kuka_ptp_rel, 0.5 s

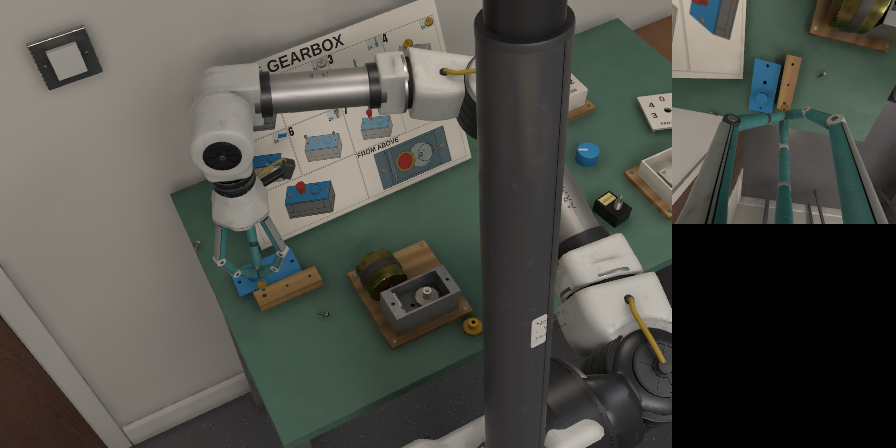R joints 116 12 -92 82 -75 93 89, 534 93 98, 1 0 -100, -94 33 0, 1, tips 0 -5 199, 7 4 199, -7 4 199. Torso joints 219. Base. Camera -141 218 1055, 57 -22 -79, -44 -89 -7

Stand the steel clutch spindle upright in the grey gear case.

PTP_REL {A1 4.73, A2 8.33, A3 4.22, A4 8.75, A5 4.82, A6 5.42, A7 2.12}
GRIP(0.0)
